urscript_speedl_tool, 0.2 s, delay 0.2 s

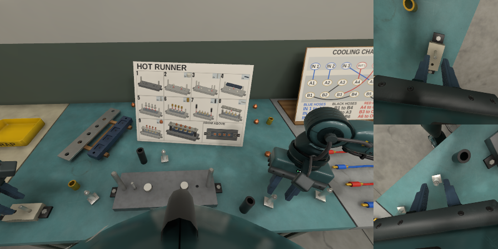R 243 416 163, -8 98 -19, -92 0 39, 33. L -438 418 136, 0 100 0, 4 0 -100, 26. Base. Camera 504, 0 71 70, 100 0 0

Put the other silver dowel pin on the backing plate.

speedl(in_tool([0.000, 0.000, 0.000, 0.00, 0.00, 0.00]), a=5) # right
rq_move(180) # right
speedl(in_tool([-0.002, 0.001, 0.002, 0.00, 0.00, 0.00]), a=5) # left
rq_move(196) # left
set_base([0.000, 0.000, 0.00])
